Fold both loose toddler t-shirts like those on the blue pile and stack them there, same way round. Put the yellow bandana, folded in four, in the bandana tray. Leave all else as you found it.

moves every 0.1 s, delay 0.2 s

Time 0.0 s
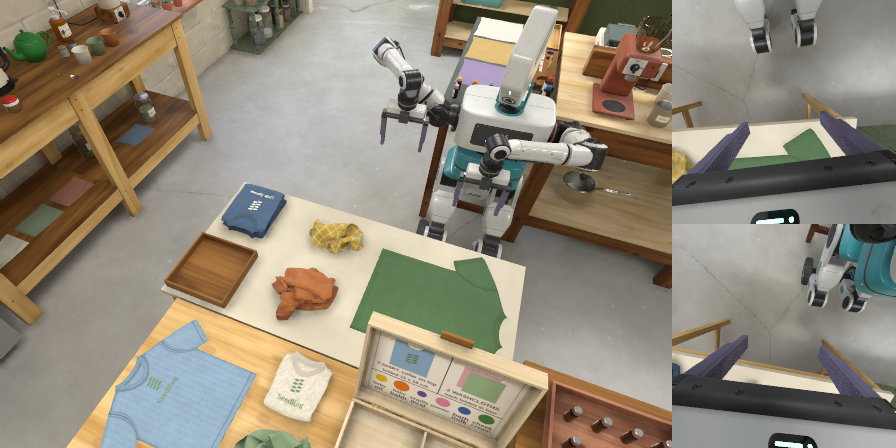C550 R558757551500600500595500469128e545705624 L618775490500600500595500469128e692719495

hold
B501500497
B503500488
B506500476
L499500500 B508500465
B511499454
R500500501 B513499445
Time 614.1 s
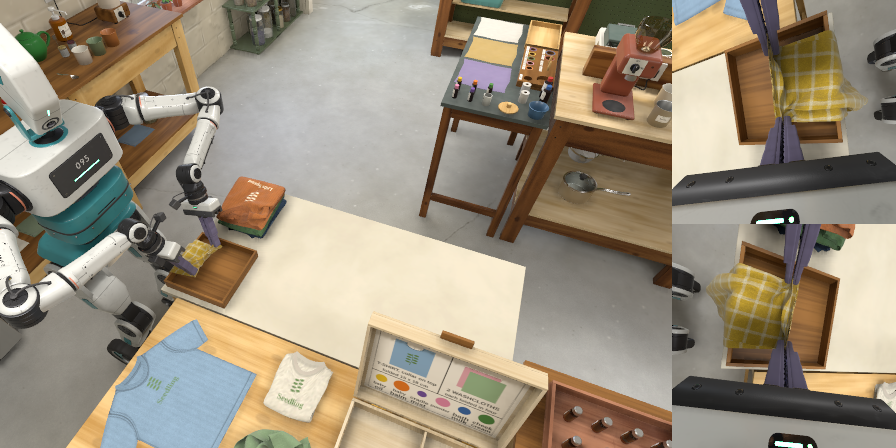C550 R384794436537592511588469465002e316727367 L396796465519592466412531535003e389718561

R514500494498500496500 L515500494498500496500e501503499
R515499494498500496500 L515500495498499496500e500501498
R511500495499500497500 L512500496499500496500
R508498496499500497500 L509498497499500497500
R503501498 L504502499
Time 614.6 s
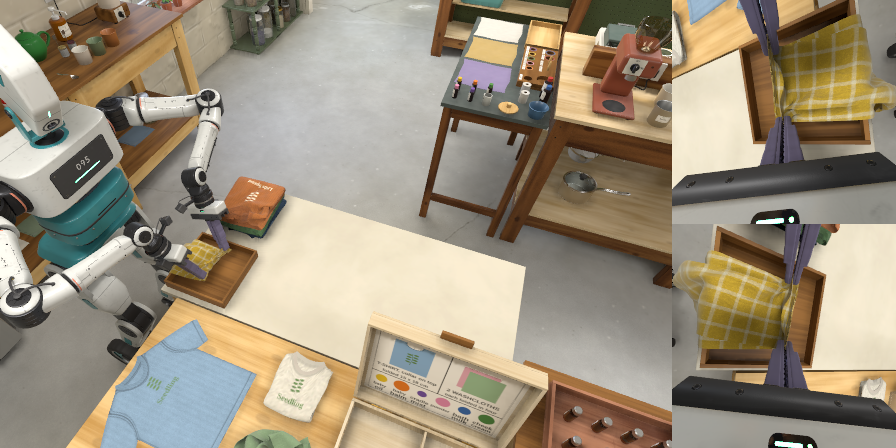C550 R392794433543590509586462466002e317727368 L404797462525590464414538534003e389719560

R502500499
hold
hold
hold
hold
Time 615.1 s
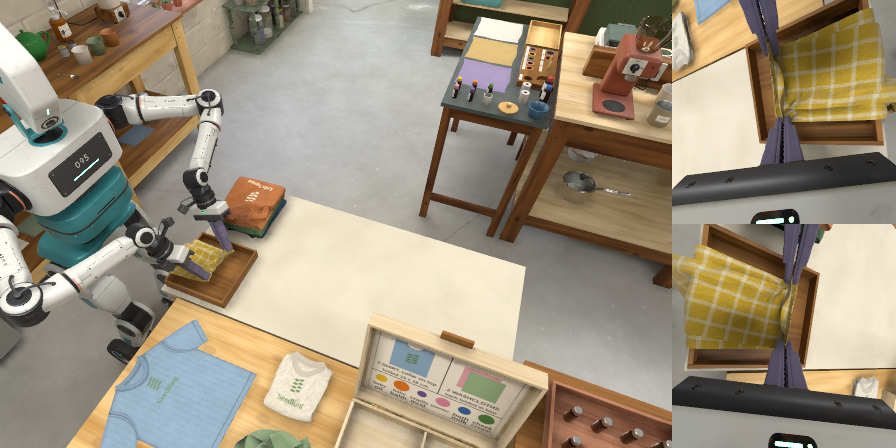C550 R395794432545589508585460466002e317727368 L407797461527589463415541534003e389719559

hold
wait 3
R503500499500500499500 L503500499500500499500
R506499497499500498500 L507499498
R510499495499500498500 L511499496499500498500
R513499494499500497500 L513499495499500497500
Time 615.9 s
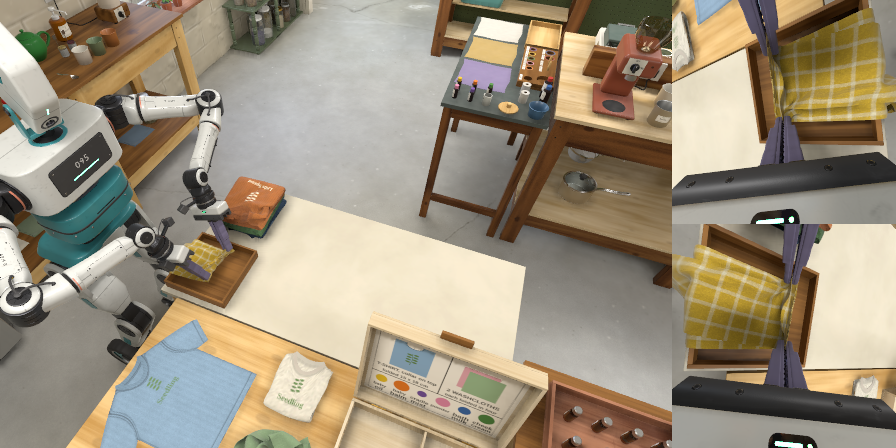C550 R395793432546589508585459466002e317727368 L407796461528589463415541534003e389719559

R514499495499500497500 L514500494499500497500
R514499494499500497500 L514499494499499497500
R514499494499500497500 L515499495499499497500
R514499494499500497500 L515499494499500497500
R514499494499500497500 L515499494499500497500
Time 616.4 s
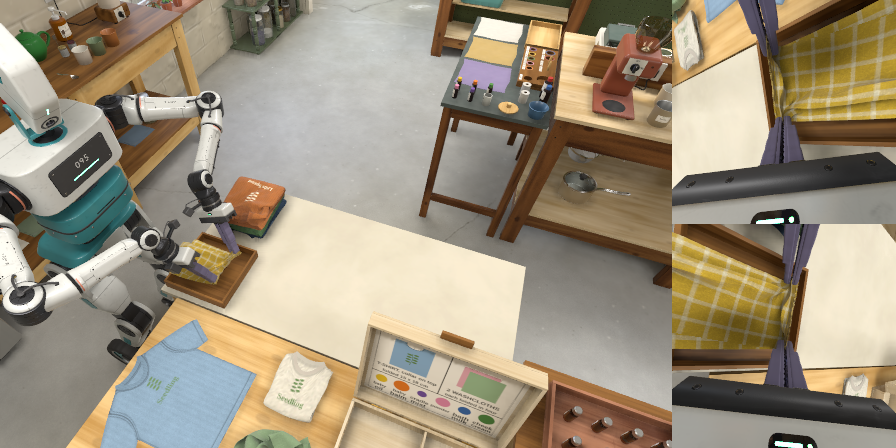C550 R402793429550586506583455467002e318727369 L414796458532587461417545533003e390720557

R514499494499500497500 L514499494499500497500
R514499494498500497500 L514499495499500496500
R514498494498500496500 L514500495499500497500
R514499494 L514500494498500497500
R513500494499500497500 L514499494499500497500
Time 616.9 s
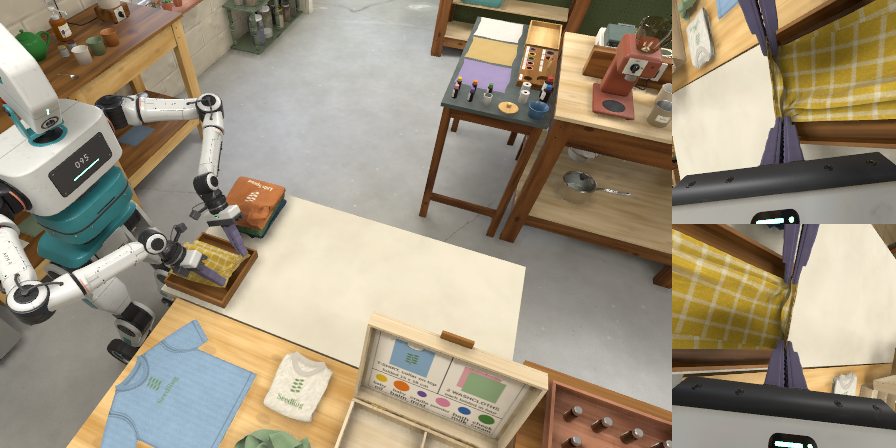C550 R410793426554584504580450468002e320727371 L422796455537584460420550532003e390721555

R514499494499500497500 L514499495499500497500
R514499494499500497500 L514500494499500498500
R514499494 L514500495499500498500
R514500494499500498500 L514500495499499498500e501499493
R513499494499500497500 L514500494499499498500e501499492
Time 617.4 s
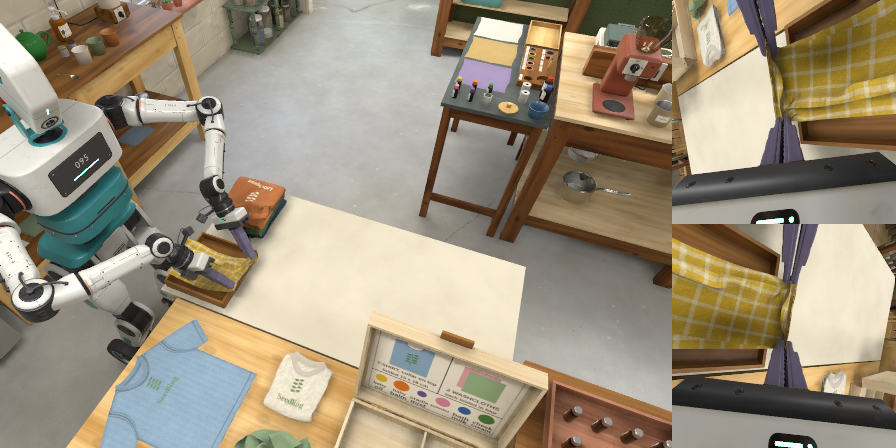C550 R418792423559581503578445469002e321728372 L429795452540581458422555531003e390722552

R513500494 L514499494499500497500e501499493
R514500494499500498500 L514500495e500501496
R514499494499500498500 L514500495499500498500
R514499494499500497500 L514500495499500498500
R513500495 L513501495499500497500
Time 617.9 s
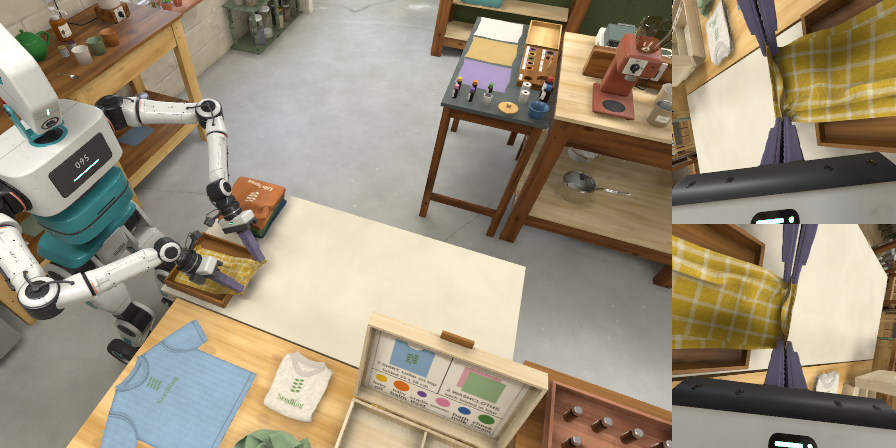C550 R425793419561579502576442470002e323729375 L437795449543579456425558530003e391722549

R510500495499500498500 L511500496
R507500496 L508500497
R504500498 L504500498500500499500
L502500500
hold
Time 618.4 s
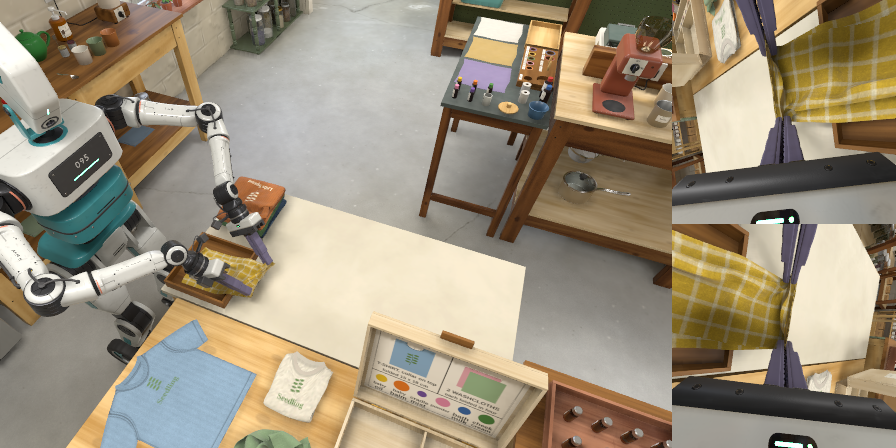C550 R431792417564577501574439471002e325729377 L443795446546577455426561530003e391723545

hold
hold
hold
hold
R499501499
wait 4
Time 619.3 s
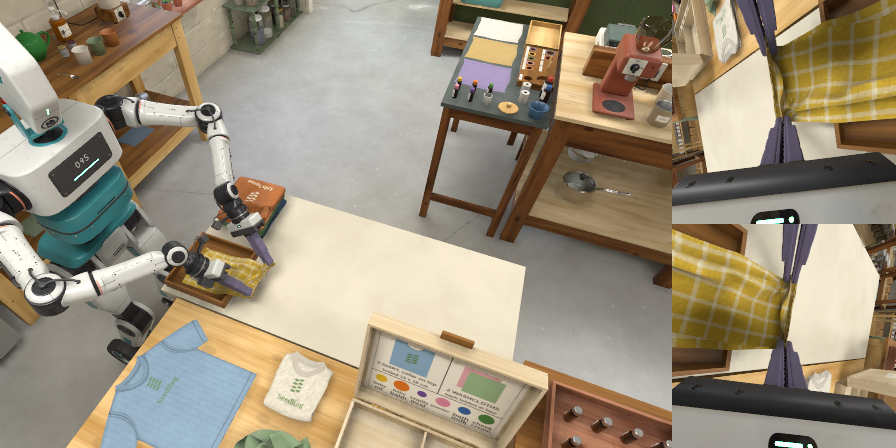C550 R432793417564577500574439471002e325729377 L443795446546576455427562530003e391723545

R500502500501500501500 L501503500501499502500
R501505500502500503500 L501506500501499503500
R501508499502500505500 L502509500502500505500
R502510498503500506500 L502511500503501507500
R502511498503500507500 L502511500503500507500
R501512499504500507500 L502512500503500507500
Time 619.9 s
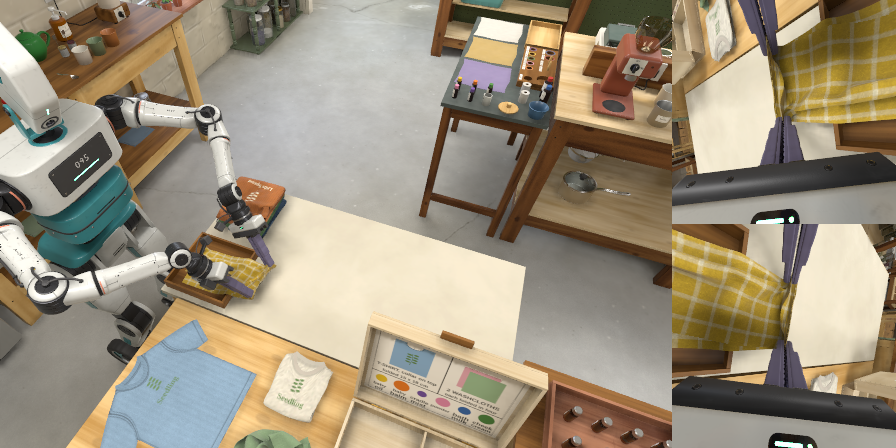C550 R432795417560580503577444470002e326730378 L444798446541580457423556531003e391723543

R501512499504500507500 L502512500503500508500
R501511498503500507500 L502511499503500507500
R501509499502500506500 L502509500502500506500
R501506500502500504500 L501507500501500504500
L501504500501500502500
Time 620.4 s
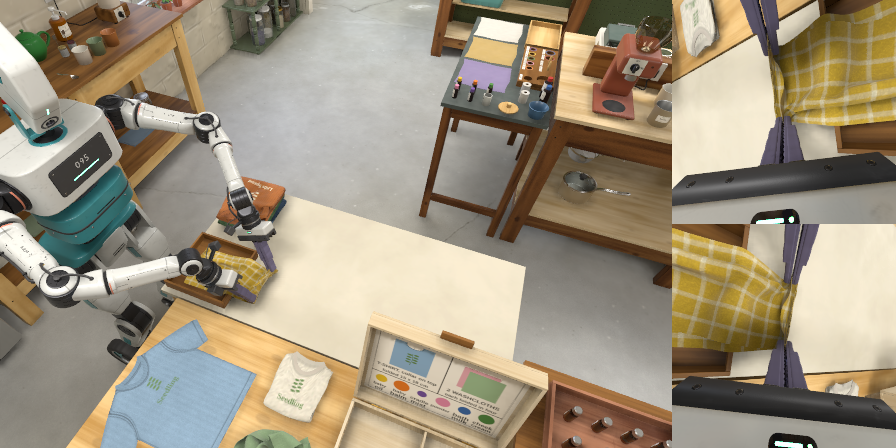C550 R433801416550586508583455466002e330731383 L445804446530587460417544533003e390726536

hold
hold
hold
R500500499 L500500501500500500529
hold
hold
